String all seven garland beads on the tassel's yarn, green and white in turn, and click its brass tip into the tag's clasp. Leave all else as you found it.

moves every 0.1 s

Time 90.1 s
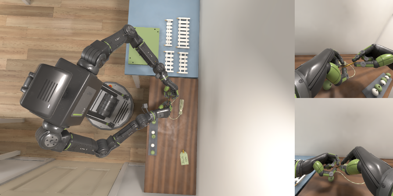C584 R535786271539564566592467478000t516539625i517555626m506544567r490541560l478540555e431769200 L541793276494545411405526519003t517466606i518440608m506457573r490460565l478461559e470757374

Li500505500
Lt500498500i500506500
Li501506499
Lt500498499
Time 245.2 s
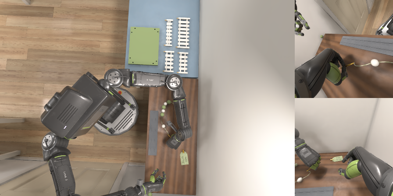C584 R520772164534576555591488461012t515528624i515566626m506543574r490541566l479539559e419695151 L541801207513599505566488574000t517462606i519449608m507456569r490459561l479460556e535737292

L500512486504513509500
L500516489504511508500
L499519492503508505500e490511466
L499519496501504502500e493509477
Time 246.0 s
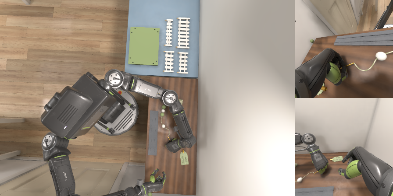C584 R520772164534576555591488461012t515528624i515566626m506543574r490541566l479539559e419695151 L541814201502600509579493560000t517462606i519449608m507456569r490459561l479460556e530745274

hold
hold
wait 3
R500498501 L499498501
hold
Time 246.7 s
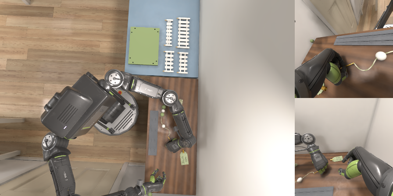C584 R520772164534576556591488461012t515528624i515566626m506543574r490541566l479539559e419695151 L541814201502600509579493560000t517462606i519449608m507456569r490459561l479460556e530745274

hold
hold
L500499500
L501500498
L501500496
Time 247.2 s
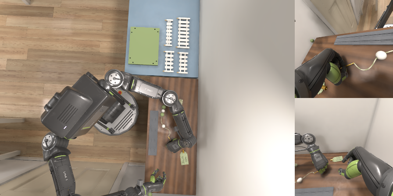C584 R520772164534576555591488461012t515528624i515566626m506543574r490541566l479539559e420695152 L541814201502600509579493560000t517462606i519449608m507456569r490459561l479460556e530745273

L501500495
L501500496
L501500496
L502499496
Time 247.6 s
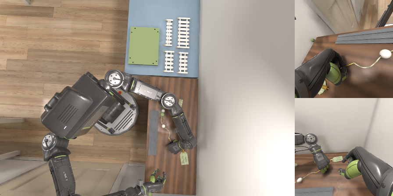C584 R520772164534576555591488461012t515528624i515566626m506543574r490541566l479539559e420695152 L542814199502600509579493560000t517462606i519449608m507456569r490459561l479460556e528746270

L501500497
L499501499
L499502501
L499501501
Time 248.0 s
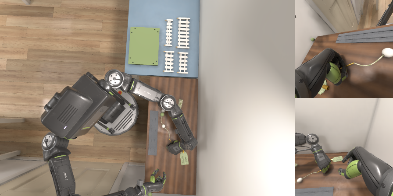C584 R520772164534576556591488461012t515528624i515566626m506543574r490541566l479539559e420695152 L543815198502600509579493560000t517462606i519449608m507456569r490459561l479460556e527746268

L499501501
L499501501
L498502501
L498502501
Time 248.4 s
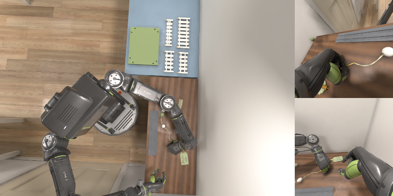C584 R520772164534576555591488461012t515528624i515566626m506543574r490541566l479539559e420695152 L543816198502600509579493560000t517463606i519450608m507456569r490459561l479460556e527747267

L499498501
hold
hold
hold
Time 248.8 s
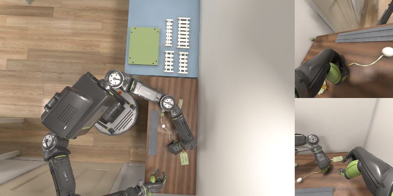C584 R520772164534576556591488461012t515528624i515566626m506543574r490541566l479539559e420695152 L543816198502600509579493560000t517463606i519449608m507456569r490459561l479460556e527747267

hold
hold
Lt500497499i500502499
Lt500499500i500501500
Lt500502500i500498500
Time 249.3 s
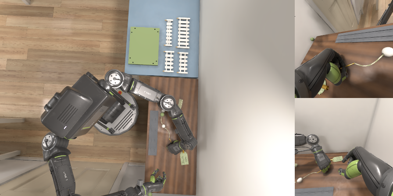C584 R520772164534576556591488461012t515528624i515566626m506543574r490541566l479539559e420695152 L543816198502600509579493560000t517463607i519449608m507456569r490459561l479460556e527747267

Lt500504500i499496500
Lt500507501i499489500m500500501r500500501l500500501
Lt500504500i499491500m500500502r500500502l500500502
Lt500501500i499493500
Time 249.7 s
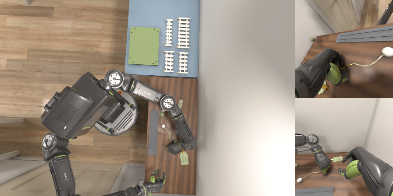C584 R520772164534576555591488461012t515528624i515566626m506543574r490541566l479539559e420695152 L543816198502600509579493560006t517469607i518440608m507456570r490459563l479460557e527747267

Li499496500m499500502r500500502
Lt500499500m499500502r500500502l500501501
Lm500500502
L498498501m500500502
L498494501r500501501l501500501
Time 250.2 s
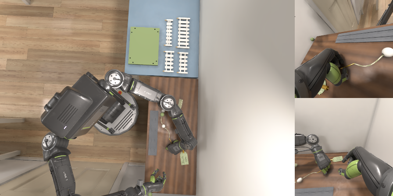C584 R520772164534576556591488461012t515528624i515566626m506543574r490541566l479539559e420695152 L543815198502600509579493560006t517468607i518437608m506456573r490459565l478461559e527746268

L499490501i500501501
L499486501i500502500
L499486501
L499491500
